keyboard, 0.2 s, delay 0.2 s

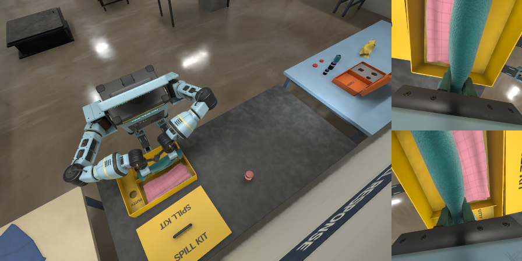R -341 1000 347, 0 100 1, 50 1 -87, 22. L -198 998 438, 1 100 0, -50 0 86, 21. Base. Camera 1973, -5 85 53, 100 6 0

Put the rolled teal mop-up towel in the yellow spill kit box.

R> x6 L> x4 B 0 -2 0.0
